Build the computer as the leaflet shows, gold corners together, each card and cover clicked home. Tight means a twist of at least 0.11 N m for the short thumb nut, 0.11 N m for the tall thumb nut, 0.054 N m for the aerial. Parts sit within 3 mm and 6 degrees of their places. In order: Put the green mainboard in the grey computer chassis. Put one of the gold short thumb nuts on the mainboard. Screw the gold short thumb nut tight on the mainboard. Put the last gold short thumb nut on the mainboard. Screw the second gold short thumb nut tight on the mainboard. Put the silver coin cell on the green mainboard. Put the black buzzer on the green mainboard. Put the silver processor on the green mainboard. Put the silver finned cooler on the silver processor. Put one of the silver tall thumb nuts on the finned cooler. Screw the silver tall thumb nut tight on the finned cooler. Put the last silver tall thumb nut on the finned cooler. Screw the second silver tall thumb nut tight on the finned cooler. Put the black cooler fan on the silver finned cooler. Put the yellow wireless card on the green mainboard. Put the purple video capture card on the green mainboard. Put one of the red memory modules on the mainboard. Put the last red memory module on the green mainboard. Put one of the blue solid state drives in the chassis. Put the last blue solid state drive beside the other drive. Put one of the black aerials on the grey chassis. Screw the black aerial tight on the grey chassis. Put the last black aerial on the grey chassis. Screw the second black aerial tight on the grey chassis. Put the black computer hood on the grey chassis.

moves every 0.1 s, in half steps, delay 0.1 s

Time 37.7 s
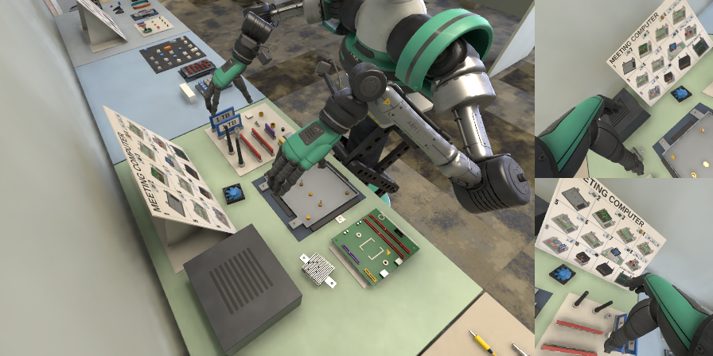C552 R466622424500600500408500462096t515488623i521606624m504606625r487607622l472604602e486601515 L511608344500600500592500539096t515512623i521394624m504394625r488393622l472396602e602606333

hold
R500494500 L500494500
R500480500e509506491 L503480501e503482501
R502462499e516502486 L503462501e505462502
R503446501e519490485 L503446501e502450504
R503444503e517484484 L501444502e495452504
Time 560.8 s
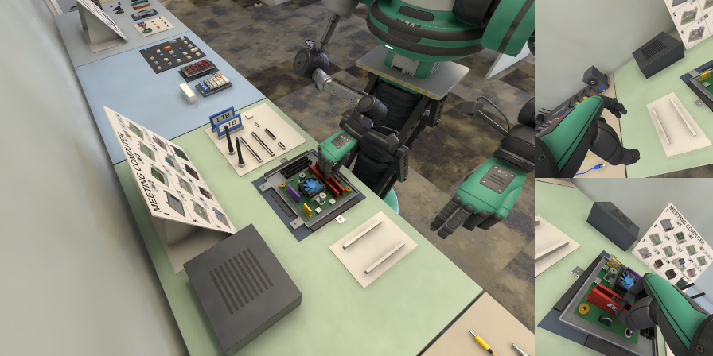C552 R539659384490599495415489449000t516538624i517554625m506545563r490543556l478542551e531624477 L586618323500600500573500569068t515495625i523412626m506411626r490460566l479461559e680598365

R498504501496500495500
R500504504496500495500
R501504506497500497500
R502502505
R500502504
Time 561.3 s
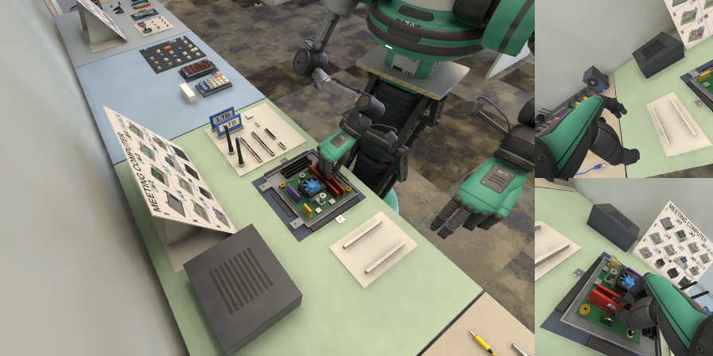C552 R539659384493599491415489449000t517538624i517554625m506545563r490543556l478542551e530624479 L586618323500600500573500569068t516495625i523412626m506411626r490460566l479461559e680598365

R496500502
hold
R496502502
hold
hold
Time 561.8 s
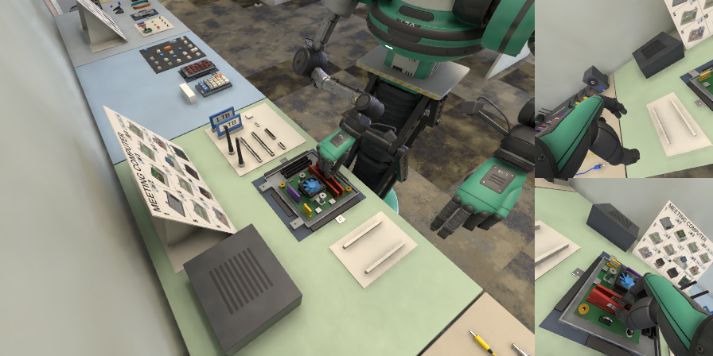C552 R538659384493599491415490449000t517538624i517554625m506545563r490543556l478542551e530624480 L586618323500600500573500569068t516495625i523412626m506411626r490460566l479461559e680598365

hold
R500496500
R500490500
R500486500t502515494i503485494
R500486500
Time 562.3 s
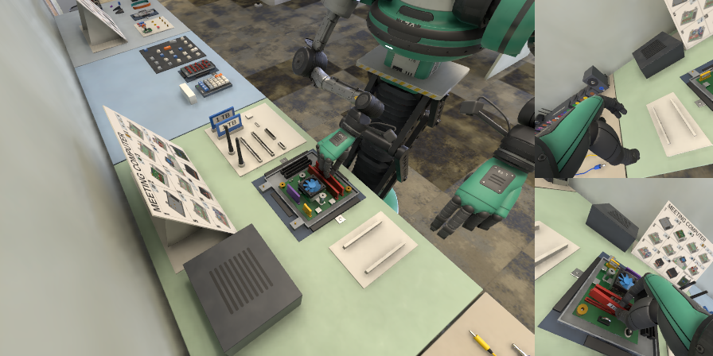C552 R538658384493599492415490449000t517538624i517554625m506545563r490543556l478542551e530624480 L586618323500600500573500569068t516495625i523412626m506411626r490460566l479461559e680598365

hold
hold
hold
hold
hold
R501500502501502502500i499484493
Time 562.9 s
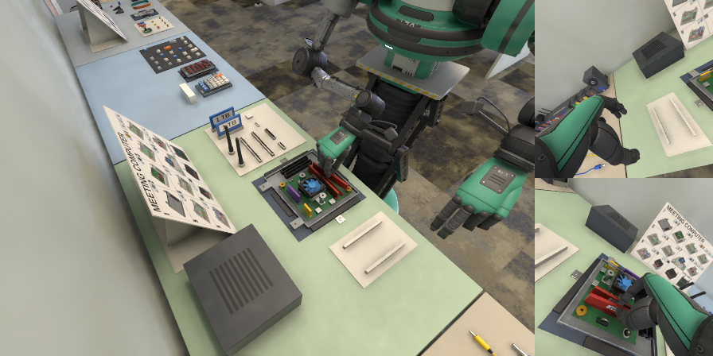C552 R538657384493599491415490449000t517539624i520554626m506545563r490543556l478542551e530624480 L586618323500600500573500569068t516495625i523412626m506411626r490460566l479461559e680598365

R498502505503508501500
R497504508502512499500
R496504506502512499500
R498506505501510502500
R499508503
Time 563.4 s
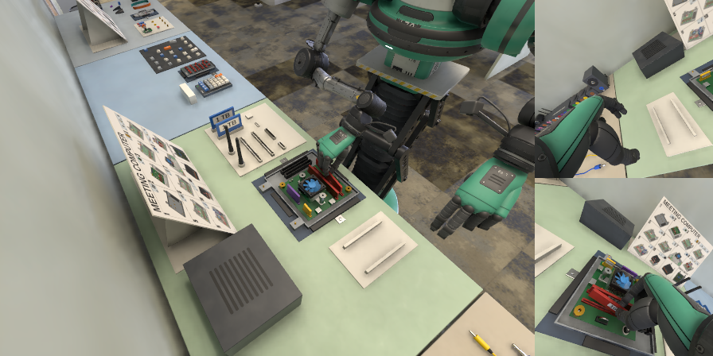C552 R538658385492599493411490455000t516538624i516554625m506545563r490543556l478542551e531625479 L586618323500600500573500569068t515495625i523412626m506411626r490460566l479461559e680598365

R501510502
R500508500
R500508500
R500498500
hold
